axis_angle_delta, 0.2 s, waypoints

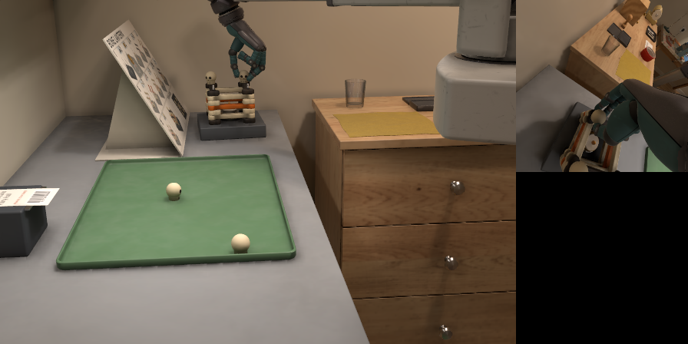R 686 -361 137, 23 9 -97, -90 -37 -24, 18, tips 11 30 121, 24 64 123, 5 63 123, -8 29 71, -16 31 62. Base. Camera -7 1170 431, 38 -87 -31, -92 -39 -2

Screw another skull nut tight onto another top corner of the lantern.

position: -0.1 0.1 0.0; rotation: 0.03 0.01 -1.00 14.5; gripper: 0.2; thumb: 0.8 2.5 -1.1; index: -0.3 -1.4 -0.4; middle: 0.0 -1.2 -0.6; ring: 0.0 -0.1 -0.4; little: 0.0 0.0 -0.3
base: 0.0 0.0 0.0
